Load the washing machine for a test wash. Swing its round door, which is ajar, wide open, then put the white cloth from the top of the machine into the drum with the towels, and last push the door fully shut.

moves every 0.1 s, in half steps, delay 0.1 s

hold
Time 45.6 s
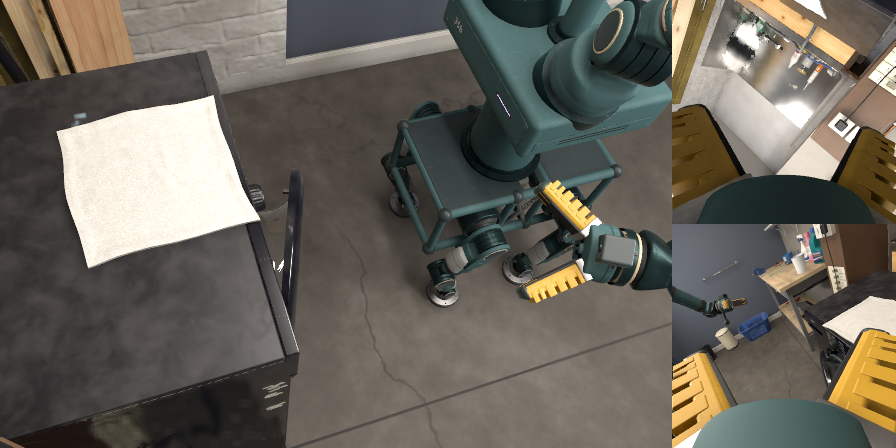C561 R498641485504507400403525498087e566592543 L569664336402507521483540410087e635596377

R500504500 L500506500
R500516500e500516500 L500516500e500516500
R500524500e502526501 L500524500e501526502
R500522500e502526501 L500522500e501524504
hold
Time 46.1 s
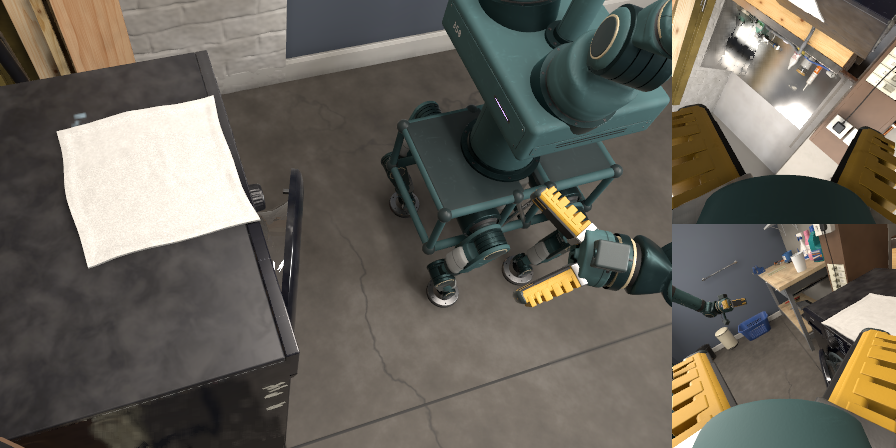C561 R498645485504507400403525498087e566596543 L569668336402507521484540410087e635600377

hold
hold
hold
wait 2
L496502501
L489506503498502499500
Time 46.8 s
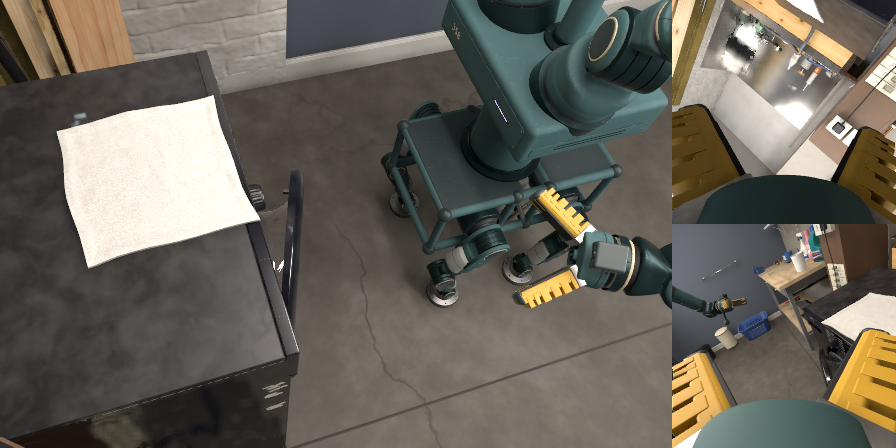C561 R498645485504507400403525498087e566596543 L569668336402507521484540410087e635600377

L478510506497502497500
L468514510495502497500
L458520516493504496500
L449524519493506496500
L439528525491506494500
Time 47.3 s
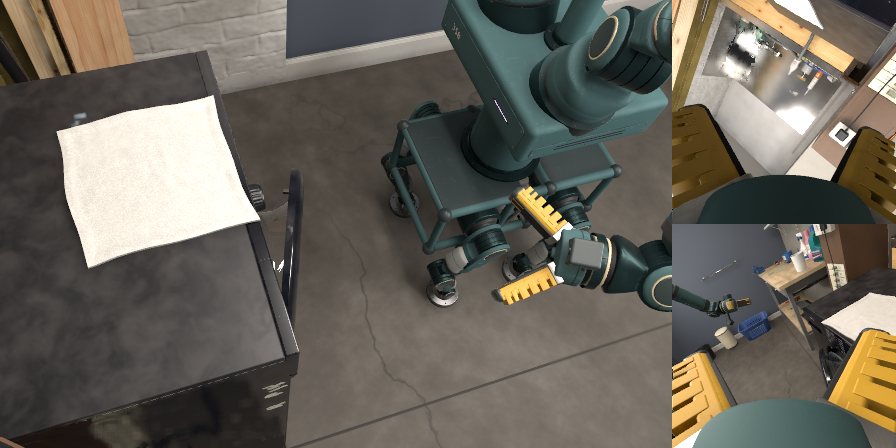C561 R498645485504507400403525498087e566596543 L561672339403510523482536409087e632602375

L431532531488508492500e465508491
L423534541486510490500e459508491
L417538548484510490500e456508492
L416542552480510488500e454510494
L410546558477510485500e447510496
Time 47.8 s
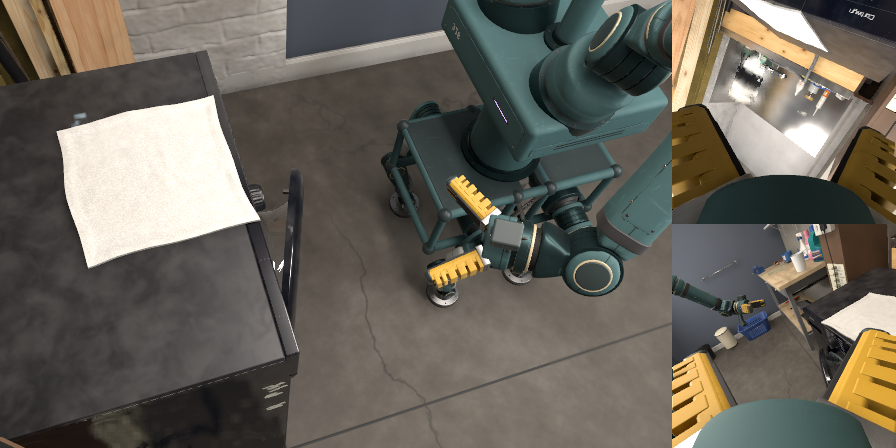C561 R498645485504507400403525498087e566596543 L538683351407523530475525406087e621605372

L404548563473510484500e442510499
L404550565469510483500e437512504
L404552563466510480500e433512511
L404552563461508477500e429510518
L409548562459506476500e427510524
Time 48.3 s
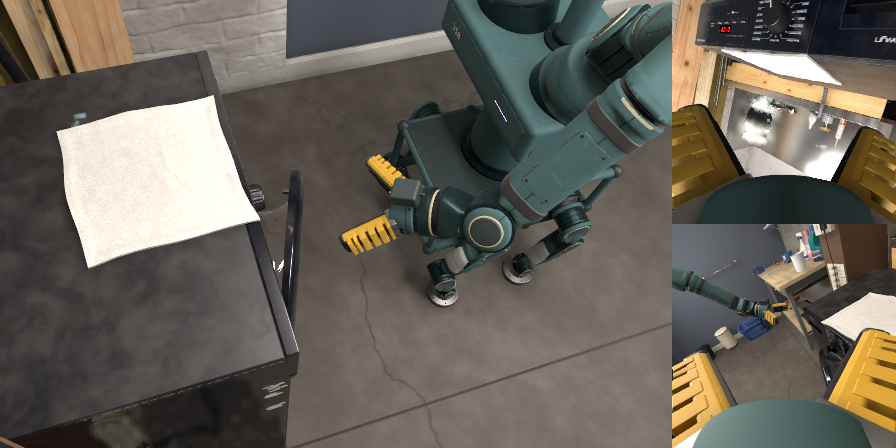C561 R498645485504507400403525498087e566596543 L512697368416547529468501405087e603608373

L414544564459506476500
L425540563459506474500
L434538567460506473500
L445534574460508473500
L454528579460510471500
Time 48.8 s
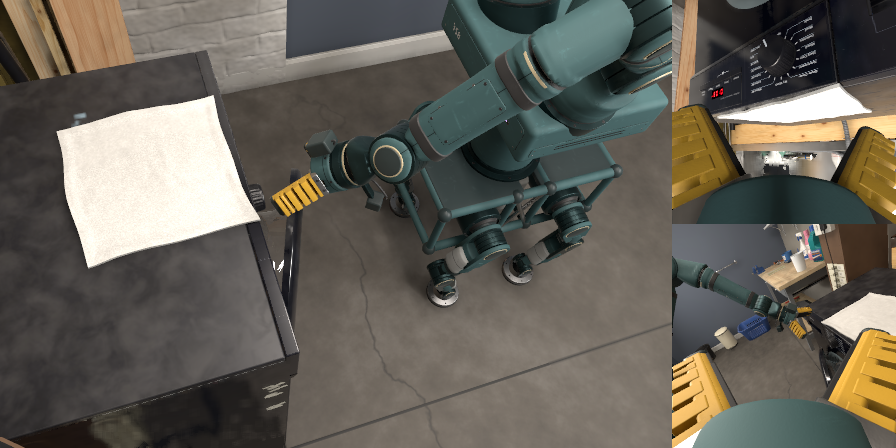C561 R498645485504507400403525498087e566596543 L494707384430570514460478411087e584611384

L466524578462512471500e447508550
L477520577466512472500e449506559
L486516581468512473500e454504564
L493512579470512473500e460506562
L502510575472514474500e465506561
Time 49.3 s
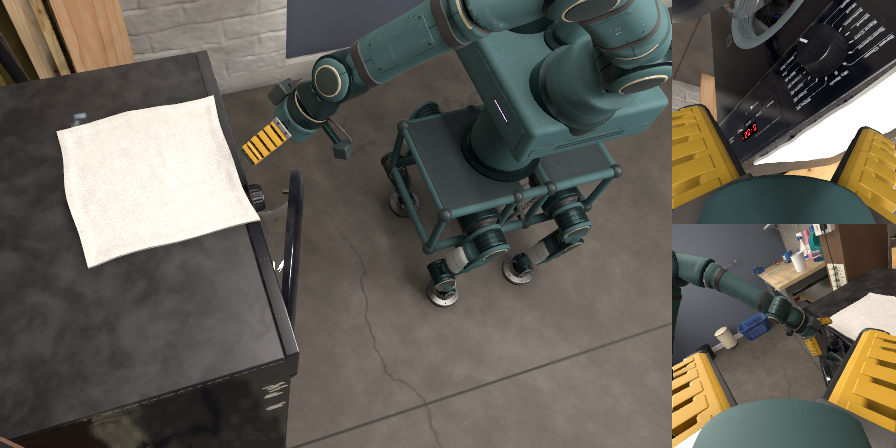C561 R498645485504507400403525498087e566596543 L487713408453588493441463429087e571613399

L508508570474514474500e470506556
L511504567478512475500e473504553
L513502559481510478500e479504548
L514500549482510481500e482504543
L514500541486508484500e489504534
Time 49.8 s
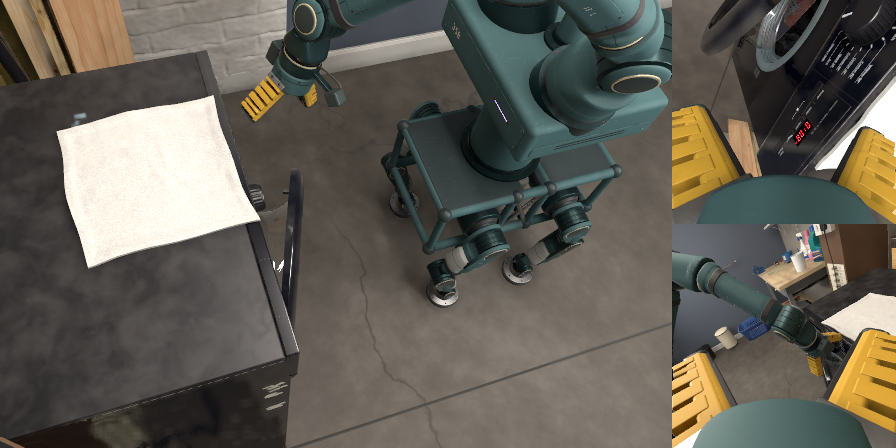C561 R498645485504507400403525498087e566596543 L490714424470593480426464443087e565614413

L511500534489506487500e490504528
L508500525492506492500
L507500514495504495500
L503500505
hold
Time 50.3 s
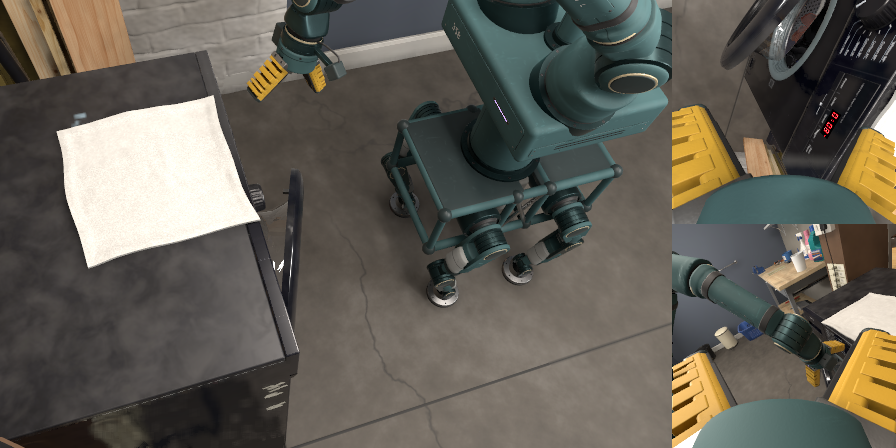C561 R498645485504507400403525498087e566596543 L493714430477594473421466449087e563615417

hold
L494530498497500497460
L488562499495500497460
L483578495493500494460
L484578491493502494500
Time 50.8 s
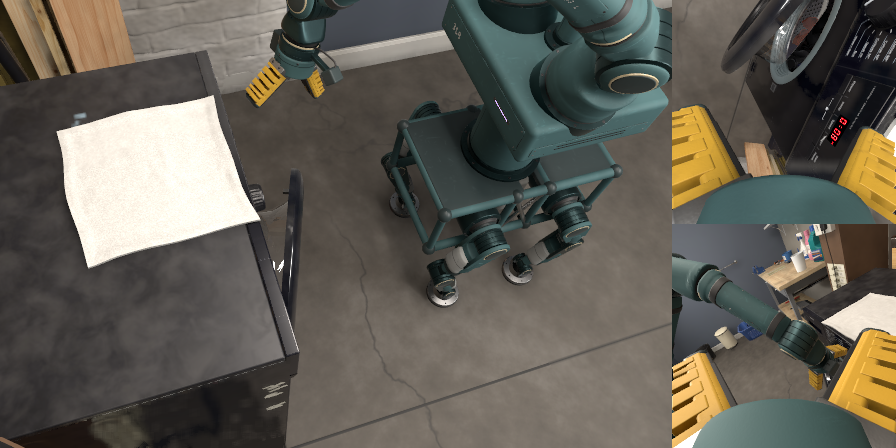C561 R498645485504507400403525498087e566596543 L491723430479593471420467450087e557622420

L485576488493502496460
L485574488493502496460
L485572488493500496460e468556518
L487570486495500497470e471556517
L487566486495502497500e474556512
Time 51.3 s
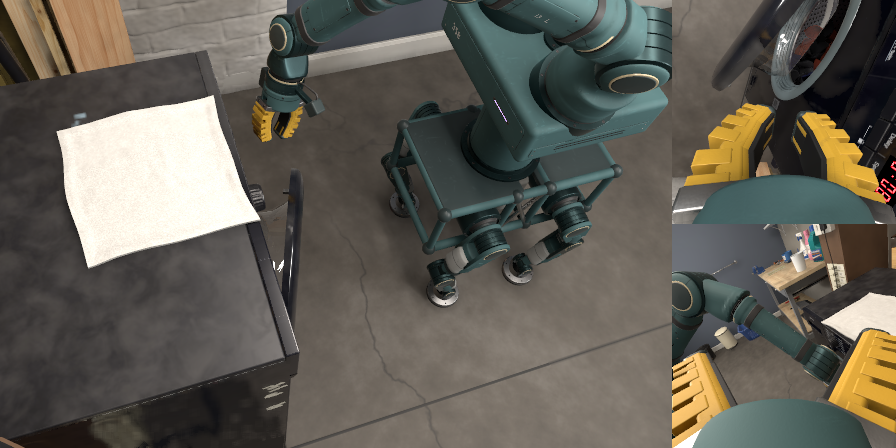C561 R498645485504507400403525498087e566596543 L486743427484592465418468453000e547638424

L488564484495502497500e477556508
L490562485497500497500
L491560487
L492558485
L496556484
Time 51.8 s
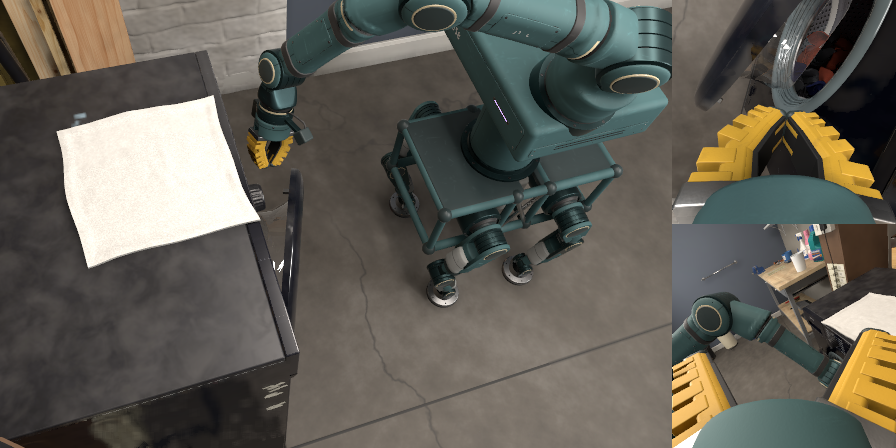C561 R498645485504507400403525498087e566596543 L483760423487592462417469454000e542653424

L506550485
L518544488
L529524493
L540508498
L544496499
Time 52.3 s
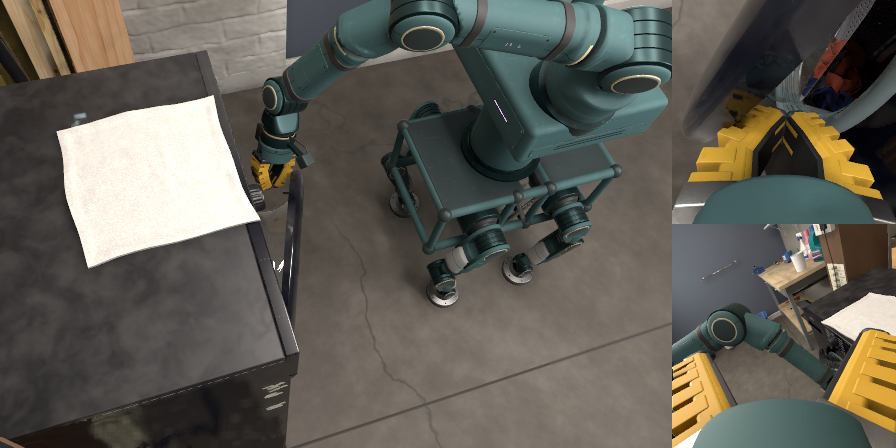C561 R498645485504507400403525498087e566596543 L489771420486592462417469454000e541656425

L544492499e508466517
L547490494501504496500e509464513
L558488487502510494500e512460503
L571484476504516493500
L578484471506518493500
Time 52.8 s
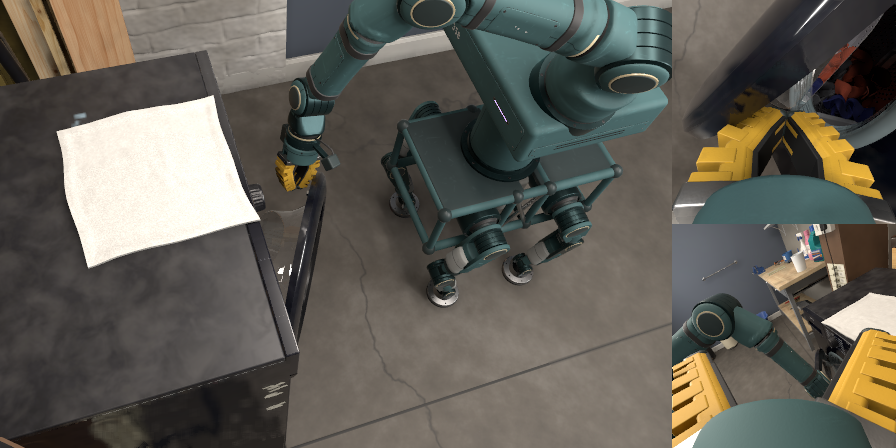C561 R498645485504507400403525498087e566596543 L502768418486592464414471459000e544645427

L569486469505518495500
L553490471506516500500
L546492475506514502500e510476525
L549492472506514500500e512476480
L556490461508516500500e519476398
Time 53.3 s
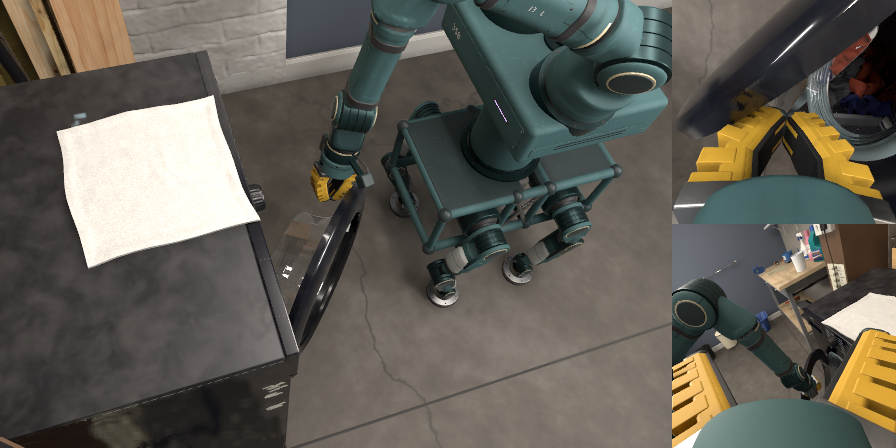C561 R498645485504507400403525498087e566596543 L518765411483594471408474471000e548636427

L559488450510520503500
L560486440507522504500
L561484434505526503500
L560486423503526503500
L556488416500526500500
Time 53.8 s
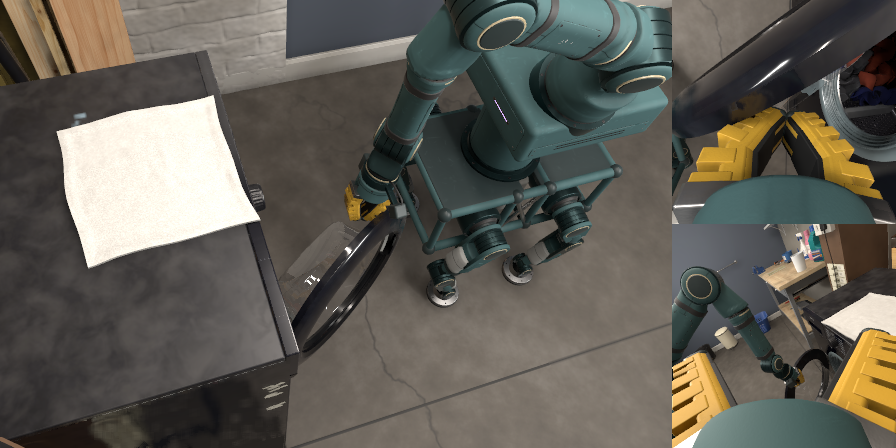C561 R498645485504507400403525498087e566596543 L534761396476595482404474488000e560631391

L550488408496522499500
L540488405492518498500
L536492404492514498500
L534494404491514495500
L533496407491512495500
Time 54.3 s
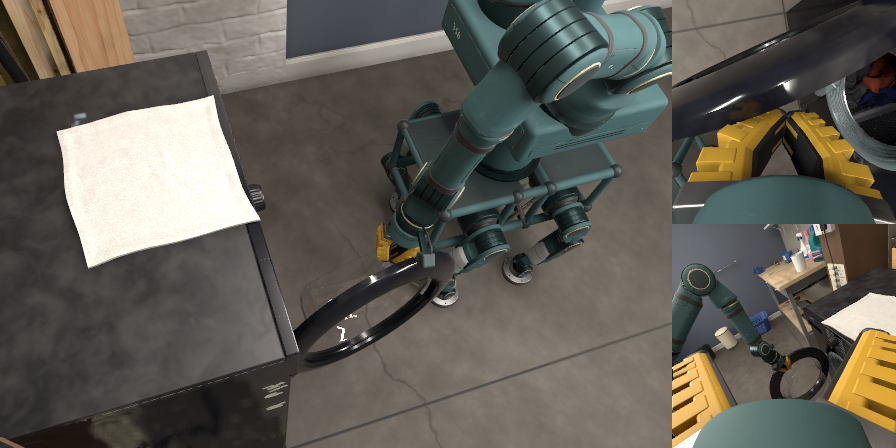C561 R498645485504507400403525498087e566596543 L547758368475595481403476507000e573629375

L533498416491510495500
L528500427491510495500
L521500439493508494500
L515500452495506497500
L508500463495506497500
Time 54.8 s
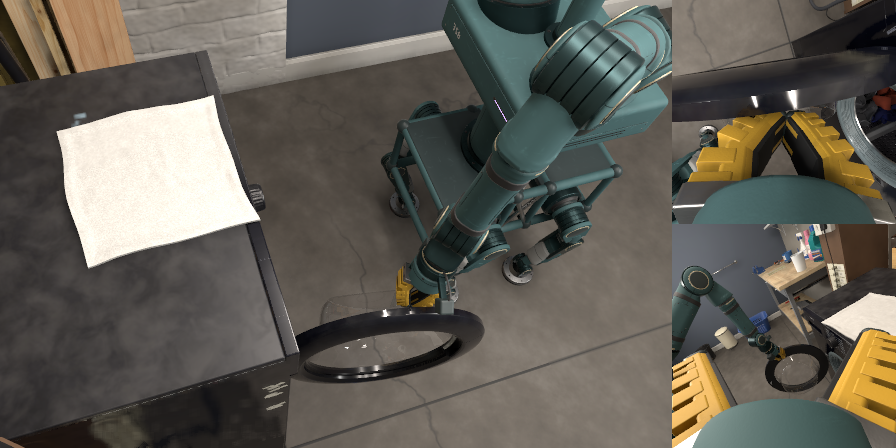C561 R498645485504507400403525498087e566596543 L553758350477595477403481517000e579629369

L506500469
L503498474496504499500
L503500482
hold
hold
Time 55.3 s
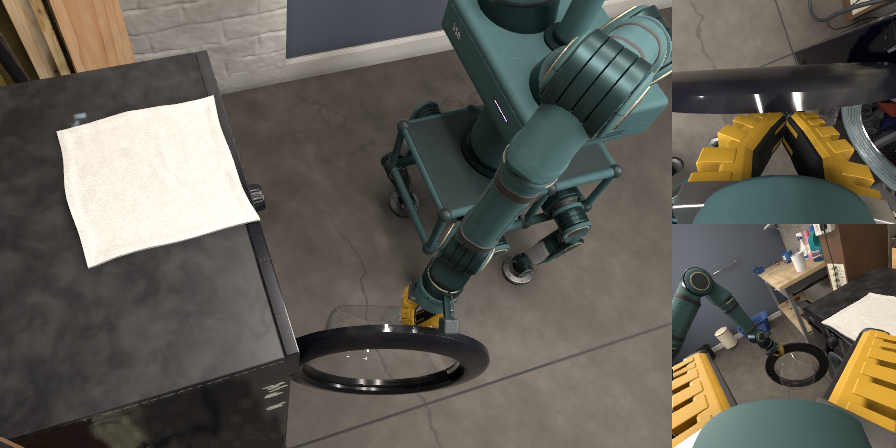C561 R498645485504507400403525498087e566596543 L554758344477594475404482520000e581630367

L499494502501500498540
L497466505500506500540
L489434511501512502540
L479414517501518502540
L468406520501524502540
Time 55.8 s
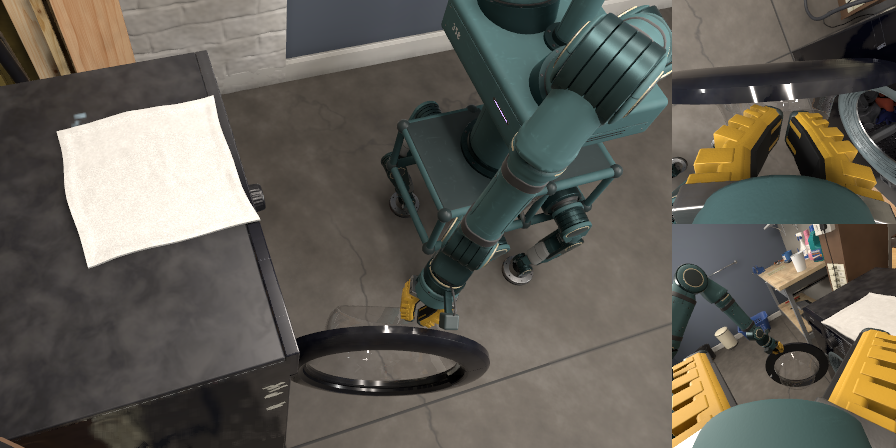C561 R498645485504507400403525498087e566596543 L553748346475594477405481526028e585619373

L457404521501526502540
L450408526501526502531
L444412530499528502500
L441416536499530502500
L439424542501528502500
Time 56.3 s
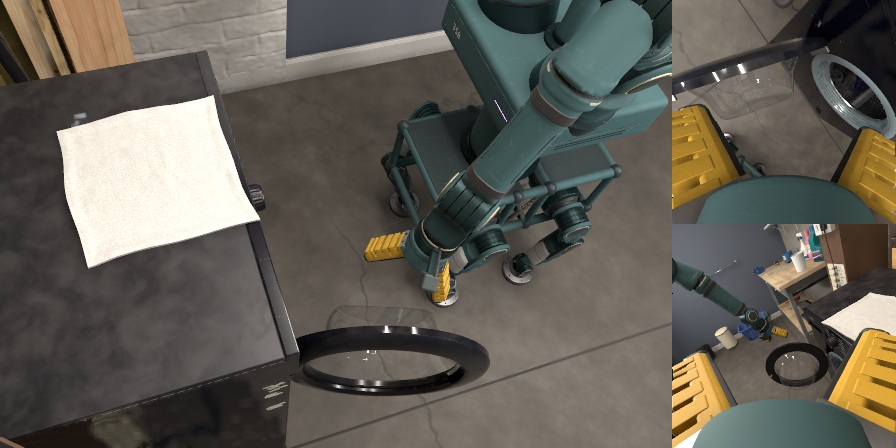C561 R498645485504507400403525498087e566596543 L538721354467593485417479551087e593604385

L437428549501526502500
L433434555499526502500
L430440560499528502500
L426448561499526502500
L423454562499526502500
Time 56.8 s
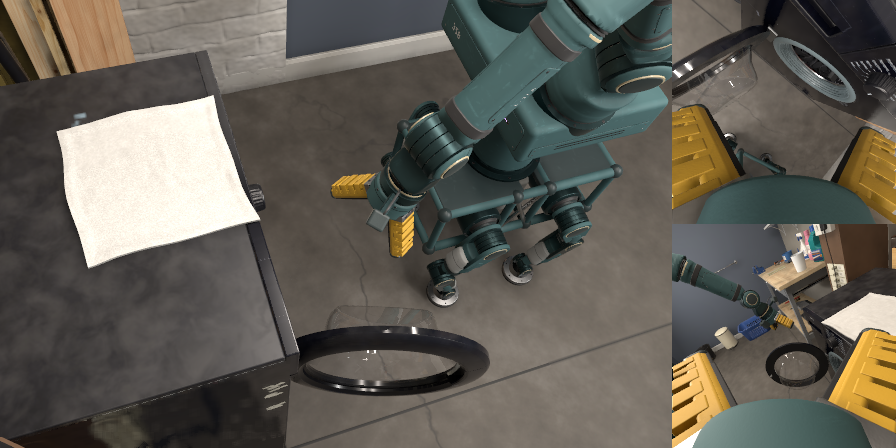C561 R498645485504507400403525498087e566596543 L520704369463593494432478570087e594599395

L417462561497526503500
L415468556497524503500
L410476550496524501500
L403482544493524502500
L398490539493522502500
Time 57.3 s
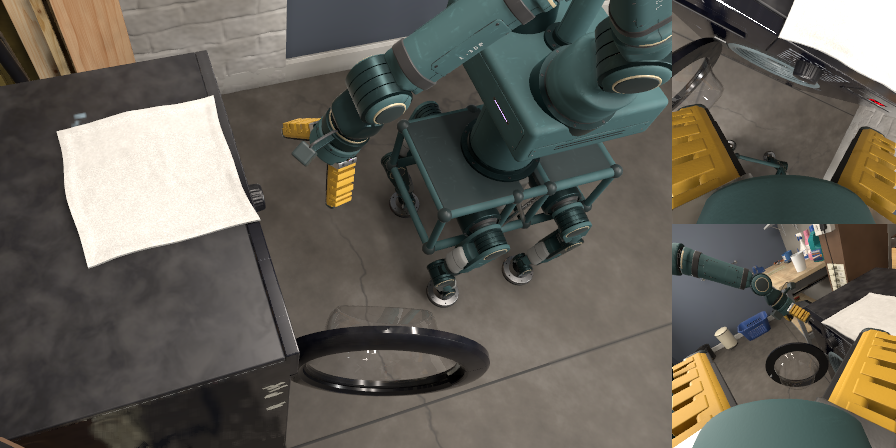C561 R498645485504507400403525498087e566596543 L499696382461592499449479584087e583603401

L396496532493522502500
L394504523491520504500
L396512515489518503500
L394520509487518503500
L396528501487516503500
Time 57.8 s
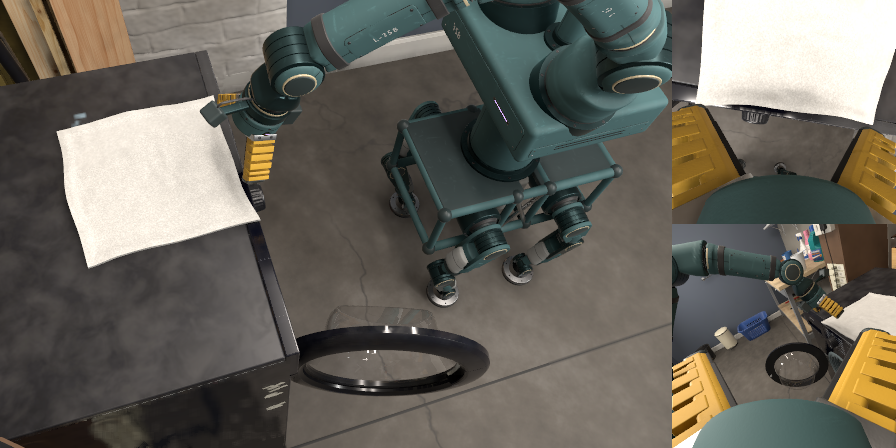C561 R498645485504507400403525498087e566596543 L471697390460592499466486593087e563618405

L405538493485514502500
L416544488485510502500
L435544487489506501500
R500500500 L450544486492504500500
L464540488494502500500
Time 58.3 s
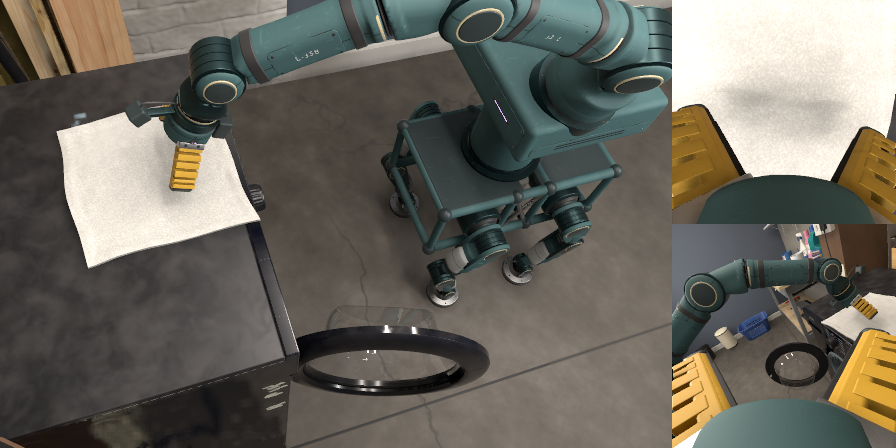C561 R498645485504507400403525498087e566596543 L448707388459591493476497597087e547643408

L474538489496502501500
L483530493
L489524495498500501500
hold
L498504499
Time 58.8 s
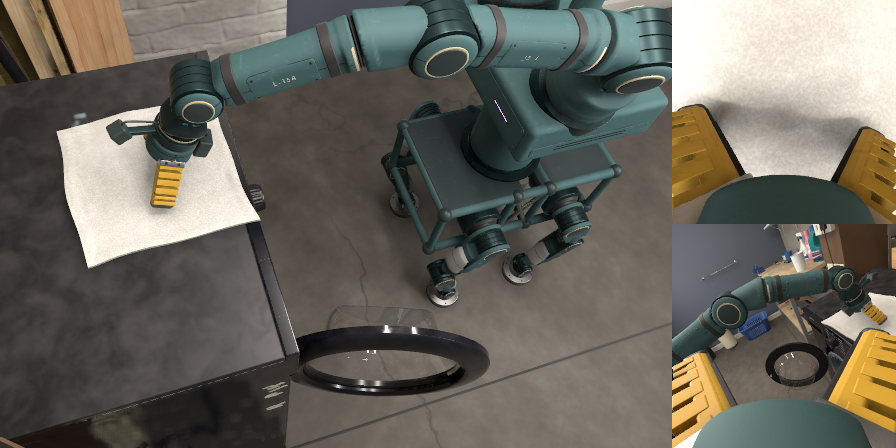C561 R498645485504507400403525498087e566596543 L443715386459591490478500597087e544655408

hold
hold
L500500500500500500490
L498502499500500500490
L498506499500500500490
L496510499
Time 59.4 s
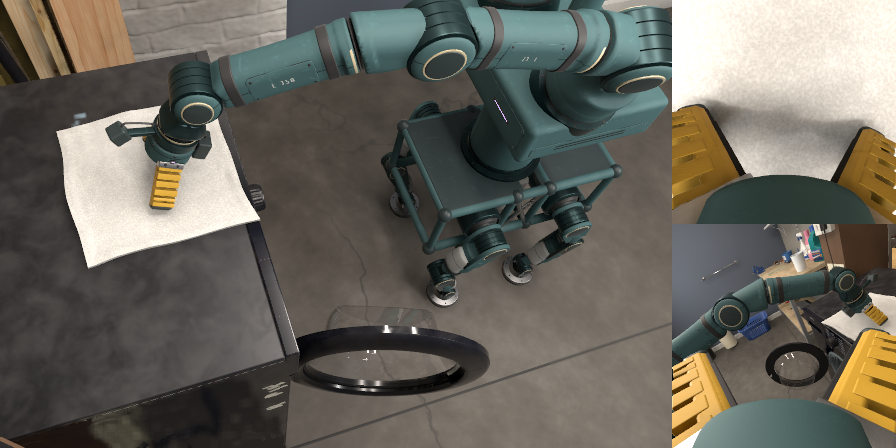C561 R498645485504507400403525498087e566596543 L442715386459591490478500597080e544655408

L499512498500500500490
L498514499500500500490
L500514500501500498490
L500514500501500498490
L501518498501500498490
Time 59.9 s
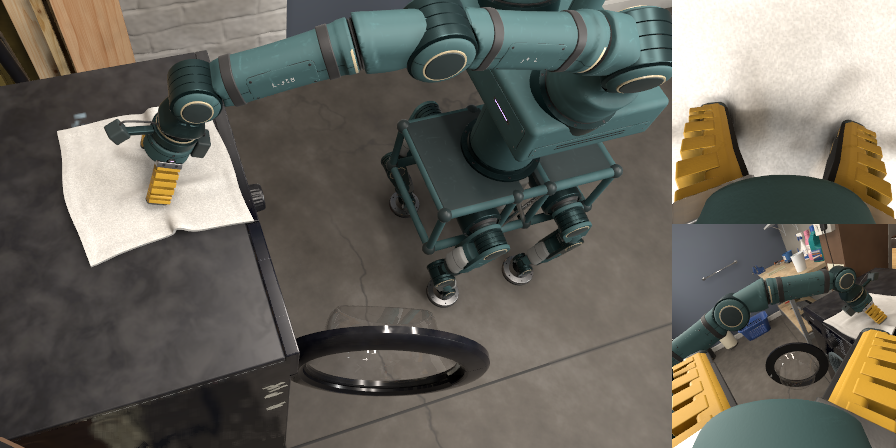C561 R498645485504507400403525498087e566596543 L442714386458590491478500597074e544656408

L502516499501500498490
L502516501501500498490
L502514501
L502516501501500498490
L501518498501500498490
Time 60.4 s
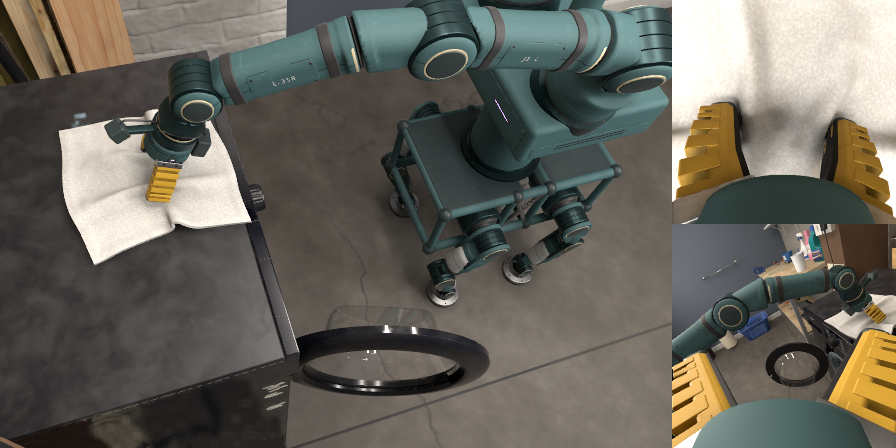C561 R498645485504507400403525498087e566596543 L442714386458590491478500597060e544655408

L502518501501500498490
L502518501501500498490
L502518501501500498490
L502518499501500498490
L502518499501500498490
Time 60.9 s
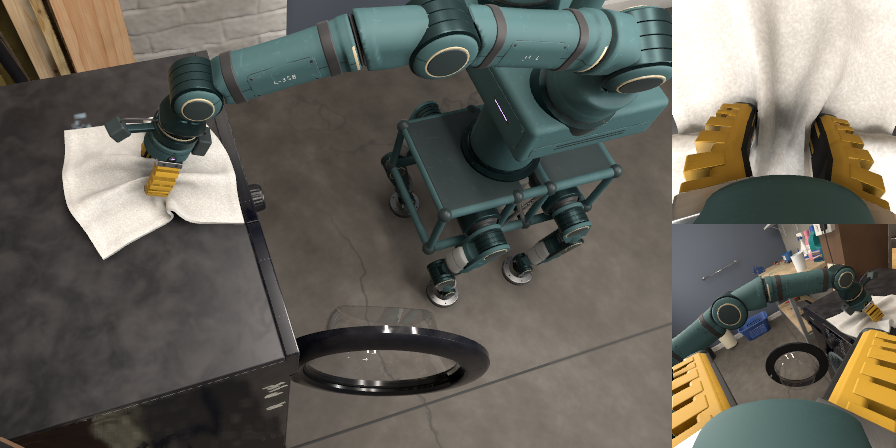C561 R498645485504507400403525498087e566596543 L443713386458590491478500597040e544654408

L502516501501500498490
L502516501501500498490
L502516501501500498490
L501516498501500498490
L501516498501500498490
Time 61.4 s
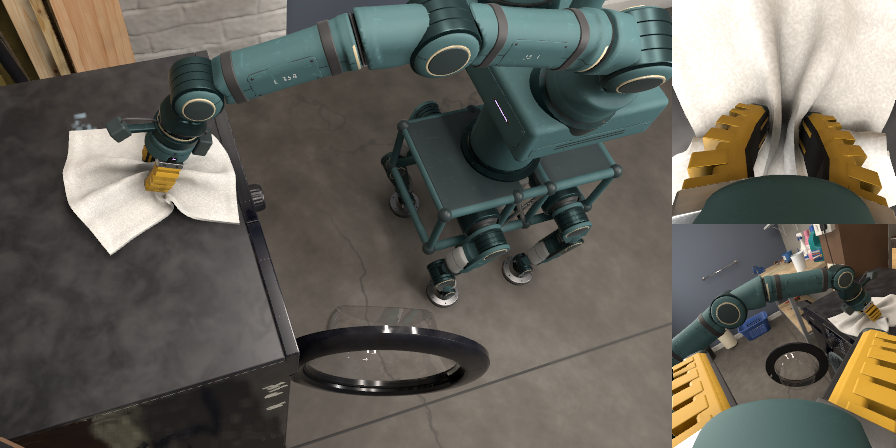C561 R498645485504507400403525498087e566596543 L443713386458590491478500597023e544653408

L502514501501500498490
L502514501501500498490
L500514500500500500492
L501514498500500500493
hold
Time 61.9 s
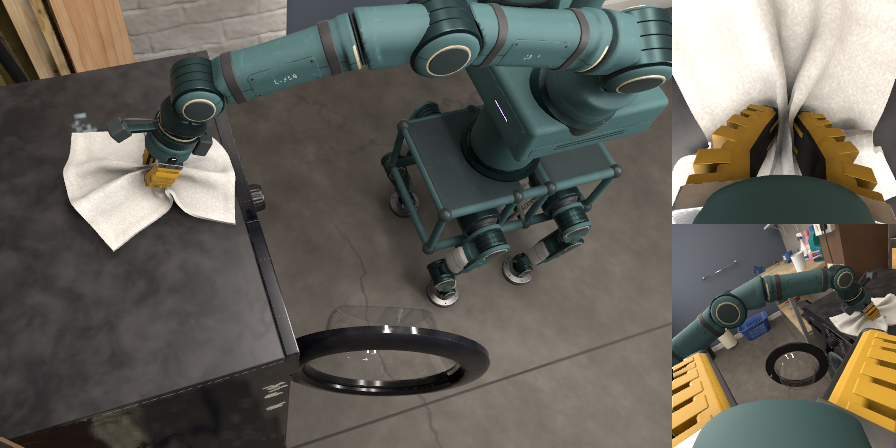C561 R498645485504507400403525498087e566596543 L443713386458590491478500598009e544653408

hold
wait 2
L502512501
hold
L501514498
hold
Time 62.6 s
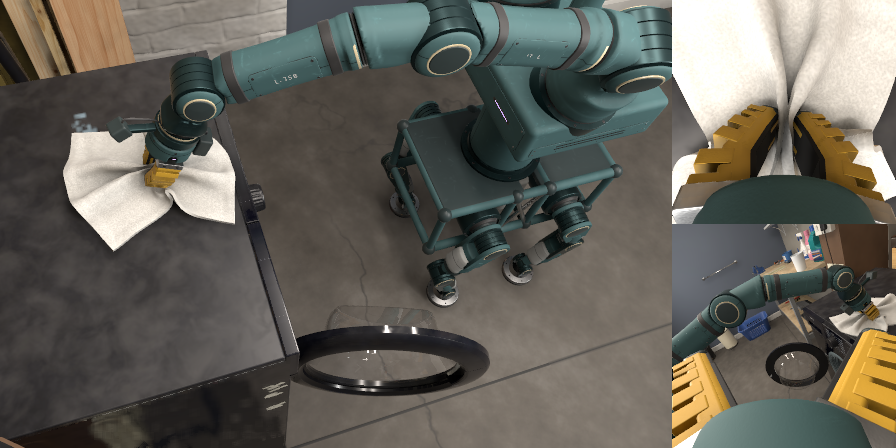C561 R498645485504507400403525498087e566596543 L443713386458590491478500598009e544653408

hold
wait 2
L502512501
hold
L501514498
hold
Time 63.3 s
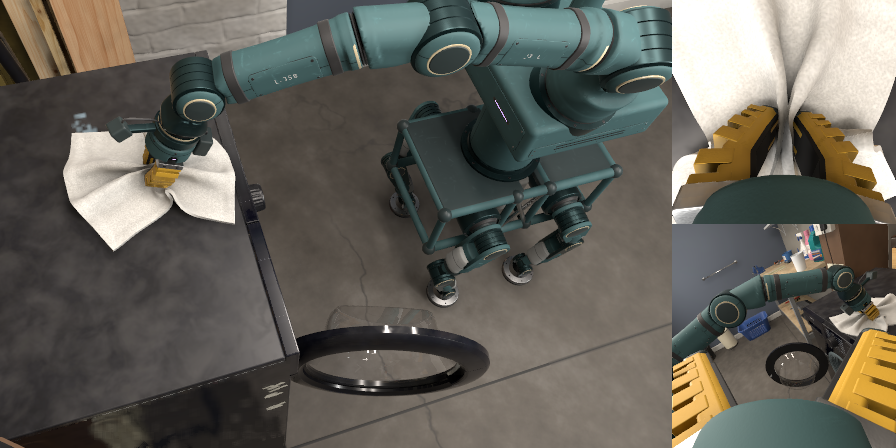C561 R498645485504507400403525498087e566596543 L443713386458590491478500598009e544653408

hold
hold
L502512501
hold
L501514498
hold
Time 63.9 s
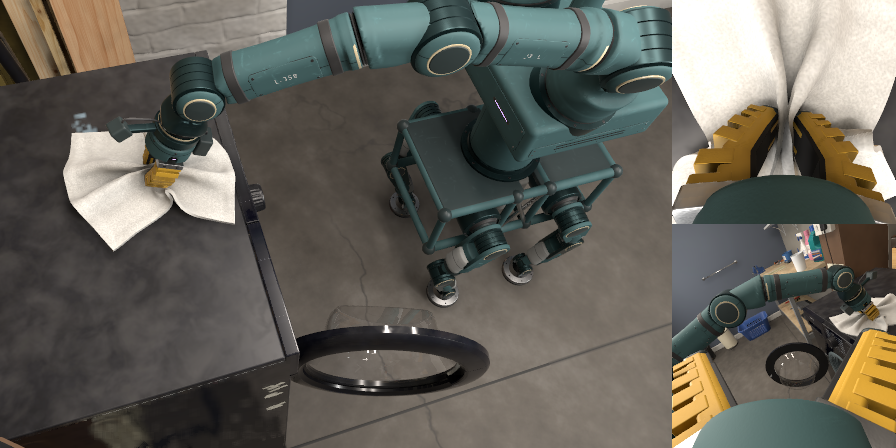C561 R498645485504507400403525498087e566596543 L443713386458590491478500598009e544653408

hold
L500512500
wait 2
L504478501499502498500
L508442502499504498500
L517412505499512502500
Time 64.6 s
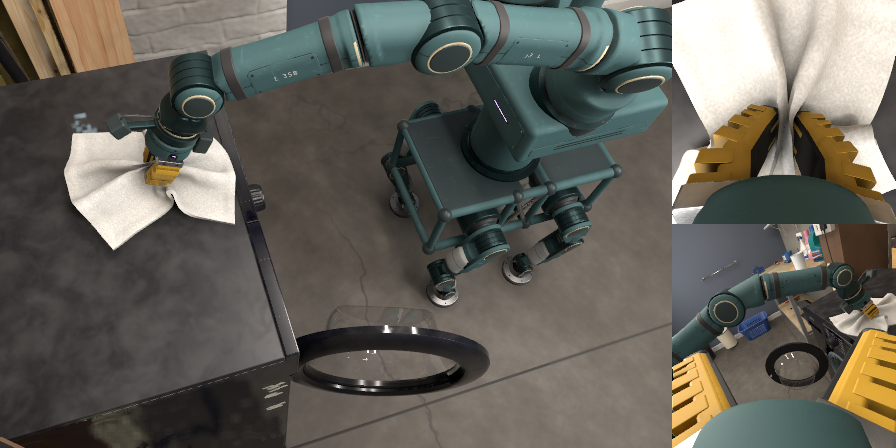C561 R497645485504507400403525498087e566596543 L444708386459591491479500598009e545649408

L532400511501520502500
L547402517501526502500
L560416523499530502500
L576428527499532502500
L587444530501532502500
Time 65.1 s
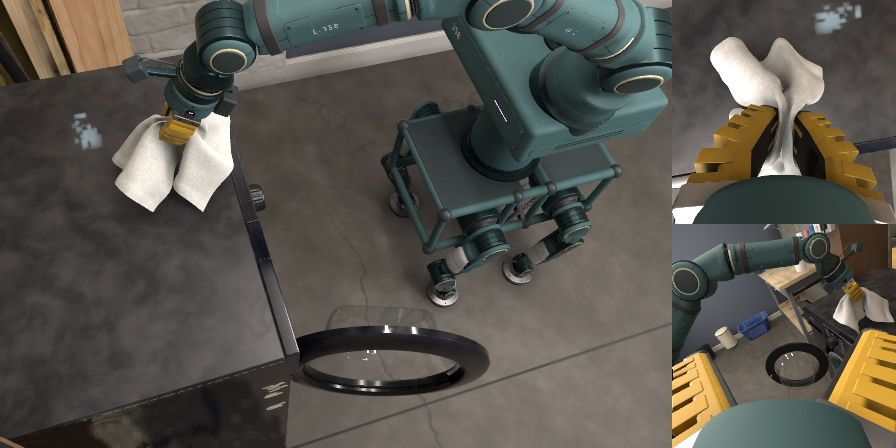C561 R498645485504507400403525498087e566596543 L460682392455589503506500600009e561622404

L596462534501528502500
L598480535501520502500
L601500533501512504500
L601518532501508504500
L595540526503502505500
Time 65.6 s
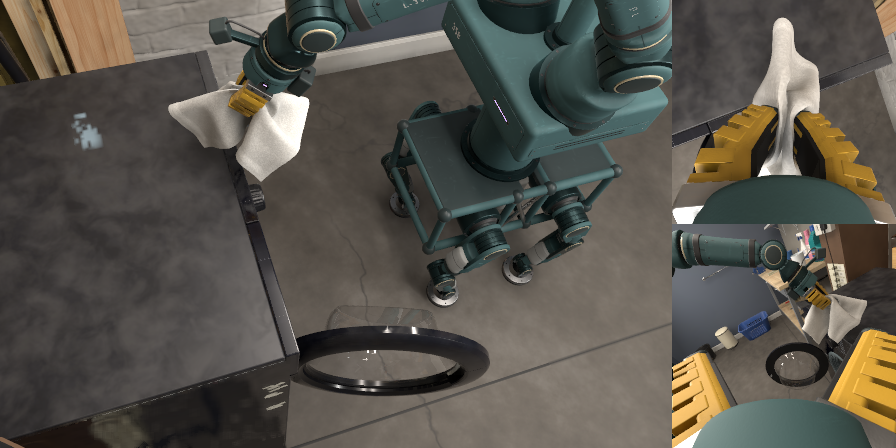C561 R498645485504507400403525498087e566596543 L484680400452587509519500598009e584602399

L582560518502498507500
L570580509502494509500
L557592503504492509500
L540600496503490511500
L529604491501488511500
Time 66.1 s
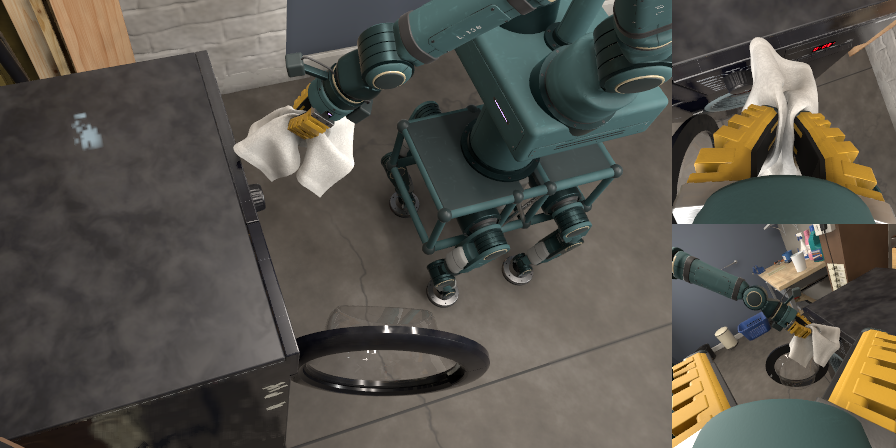C561 R498645485504507400403525498087e566596543 L502702402444582508514499599009e588601396

L523606490501486513500
L520608487501486513500
L515608483500484515500
L511606482500484515500
L511608482500482515500
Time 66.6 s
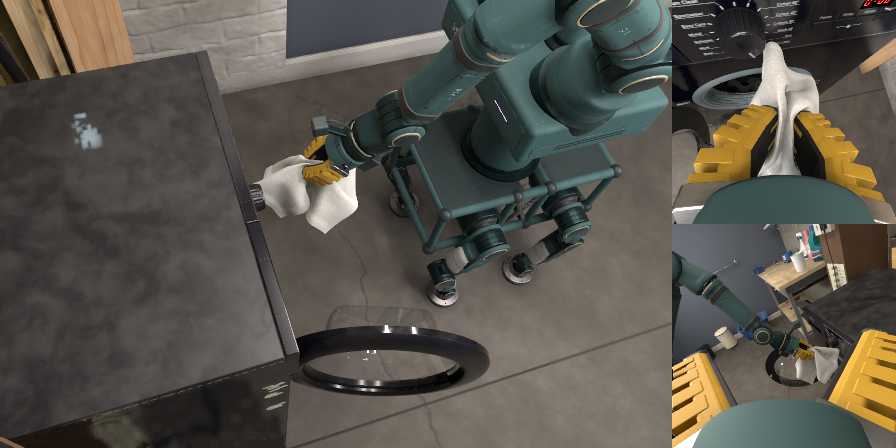C561 R498645485504507400403525498087e566596543 L507734398433574499498500600009e572617391

L509608482500480516500
L507606483497480518500
L505606483497480520500
L500608484496480522500
L494604484494482523500
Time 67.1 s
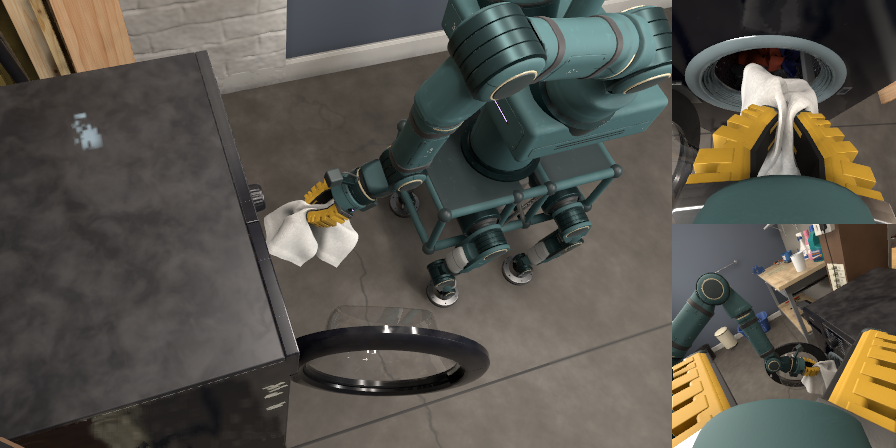C561 R498645485504507400403525498087e566596543 L508763393422561484481500598008e555647386

L483598485494484523500
L473592484493486525500
L459574483494488523500
L453556483495492519500
L466530489497496512500
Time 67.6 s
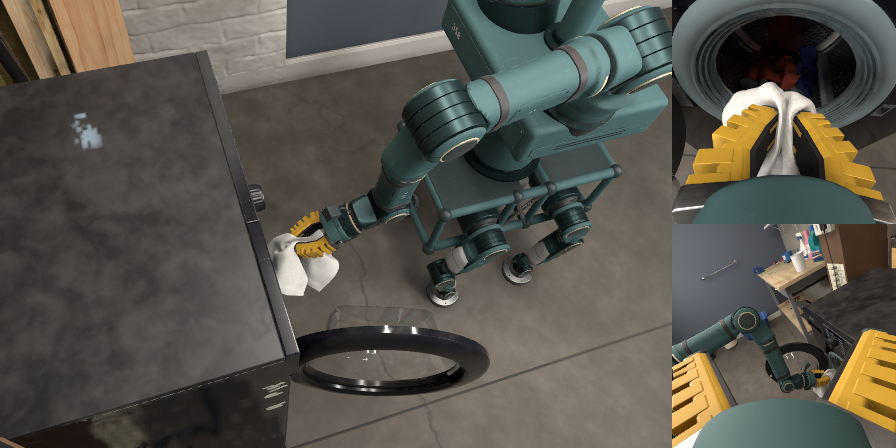C561 R498645485504507400403525498087e566596543 L499783389414543473470501596008e549678387

hold
hold
hold
hold
hold
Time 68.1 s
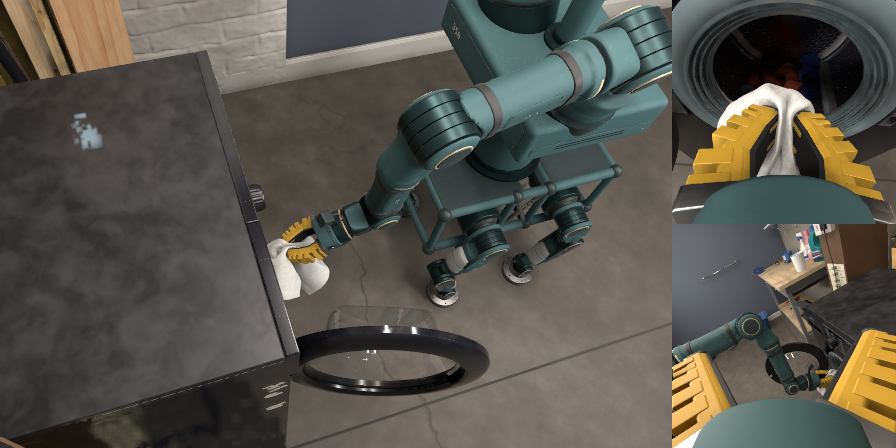C561 R498645485504507400403525498087e566596543 L498783389414543473470500595008e549679387

L498500499
hold
L498500499
hold
hold
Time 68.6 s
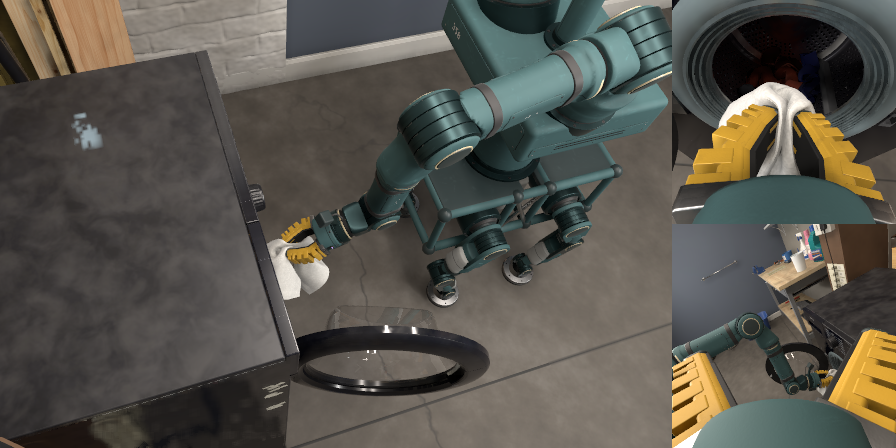C561 R498645485504507400403525498087e566596543 L498783389414543473470501595008e549679388

hold
hold
hold
hold
hold
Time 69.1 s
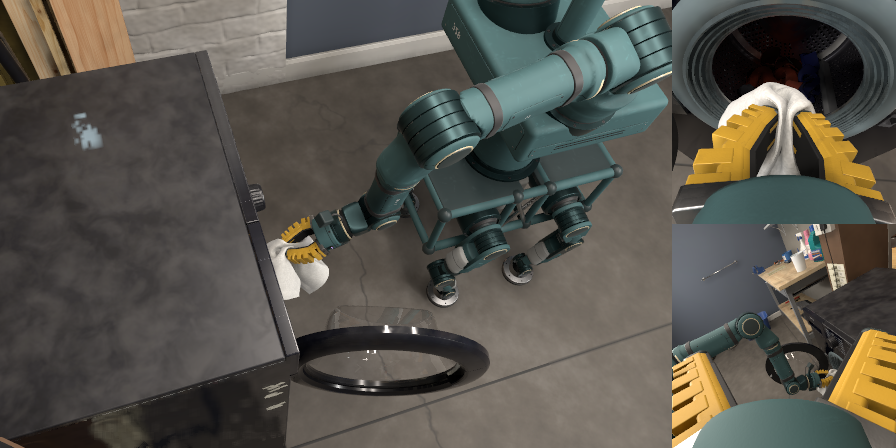C561 R498645485504507400403525498087e566596543 L498783389414543473470501596008e549679388

hold
hold
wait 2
L472508495498500506500
L445516487499500512500
L432522482499500512500
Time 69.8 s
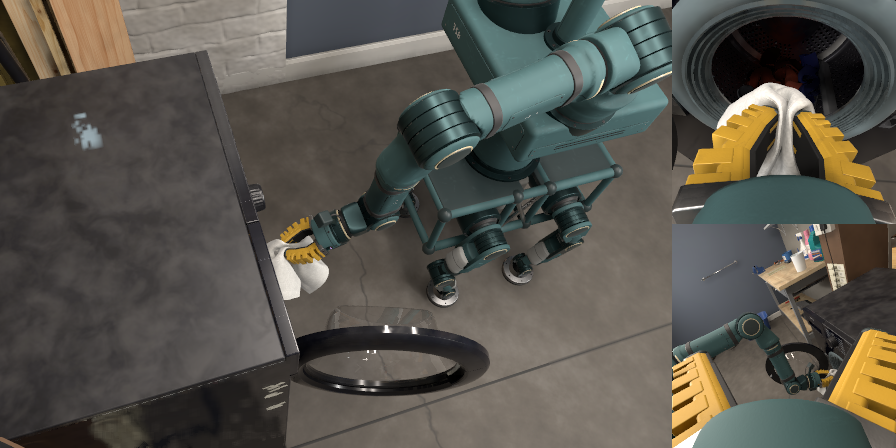C561 R498645485504507400403525498087e566596543 L494784388413540473471500596008e549683388

L431522479497498510500
L435520480498498508500
L437518481498500506500
L439516479498500506500
L441514480498500506500
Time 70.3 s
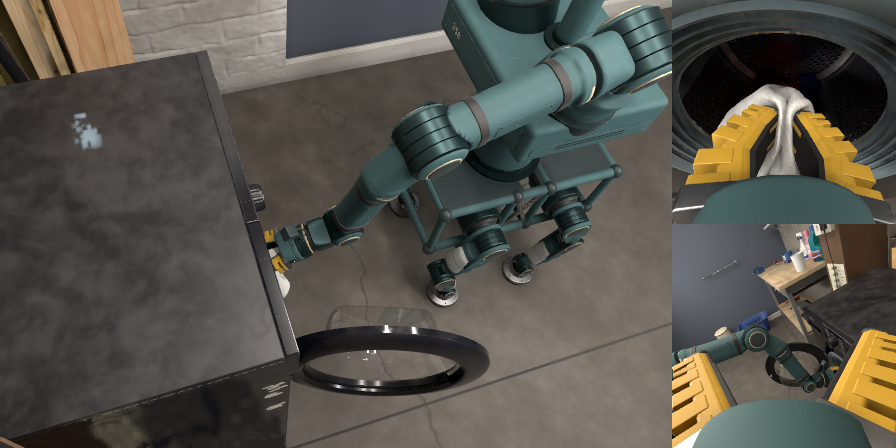C561 R498645485504507400403525498087e566596543 L476790383410532472470500595008e549696393

L445512483499500504500
L448510484
L452508485499500502500
L454506486
L458506487
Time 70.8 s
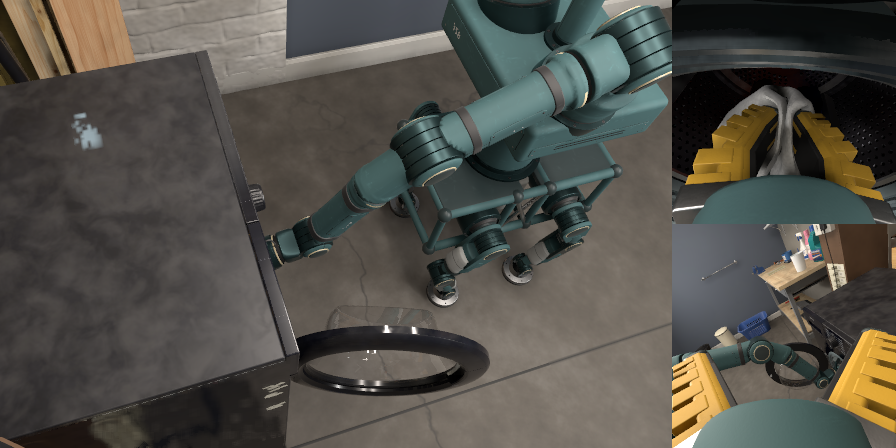C561 R498645485504507400403525498087e566596543 L461793378409529472470500595008e551708398

L460504487
L462502486
L468500487
L480496490
hold
